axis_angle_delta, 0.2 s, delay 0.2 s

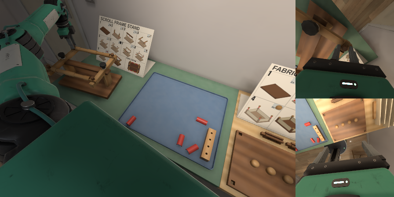R 462 -319 388, 0 0 -100, 0 -100 0, 110. L 458 891 179, 1 2 -100, 74 67 2, 28. Base. Head 37 53. Camera 114 46 652, 48 36 -80, 60 -80 0

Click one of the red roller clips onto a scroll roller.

right position: 0.0 0.0 0.0; rotation: 0.74 -0.67 0.02 0.1
left position: -0.1 0.0 1.2
base: 0.0 0.0 0.0
head: -0.1 0.0
